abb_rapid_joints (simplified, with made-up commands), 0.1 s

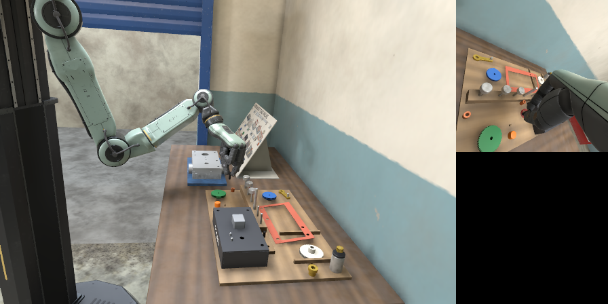R joints -37 12 112 -40 -101 37, 549 188 936, 2 -19 -98, 94 -32 8, 0, tips 20 45 149, 22 67 150, 8 53 76, -13 51 67. Torso joints 675. Base. Camera 748 -782 1343, -20 92 -32, 97 23 7
MoveAbsJ [-36.5,11.8,111.5,-39.5,-100.7,36.7], v10, fine, tool0;
g_MoveTo 0.0;
Set_thumb [19.7,44.8,148.7];
Set_index [21.9,67.4,149.9];
Set_middle [8.2,53.4,75.9];
Set_ring [-13.4,50.9,67.2];
Set_torso [675.0];
Set_base [0.0,0.0,0.0];

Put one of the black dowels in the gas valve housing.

MoveAbsJ [-44.1,10.6,113.1,-40.0,-102.3,37.9], v400, fine, tool0;
Set_thumb [20.6,52.3,146.5];
Set_index [22.9,60.6,147.8];
Set_middle [8.2,52.8,76.3];
Set_ring [-13.4,50.5,67.9];
